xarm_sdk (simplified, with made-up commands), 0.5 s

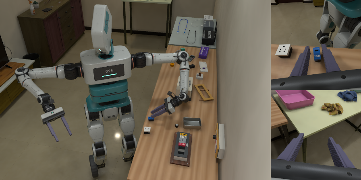R 476 -348 236, 79 29 -54, 35 -94 0, 70. L 263 271 64, -23 -79 -57, -96 28 0, 34. Base. Camera 1629 -242 1339, -78 22 -59, 28 96 -2
right.set_servo_cartesian([475.6, -347.9, 235.6, 179.8, -57.2, 20.5])
right.set_gripper_position(464)
left.set_servo_cartesian([262.5, 270.7, 63.5, 179.9, -55.0, -106.3])
left.set_gripper_position(223)
base.move(0.0, 0.0, 0.0)

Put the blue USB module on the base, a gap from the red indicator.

right.set_servo_cartesian([475.6, -347.7, 235.3, 179.8, -57.2, 20.5])
left.set_servo_cartesian([259.6, 260.8, 40.0, 179.8, -55.0, -106.1])
left.set_gripper_position(215)
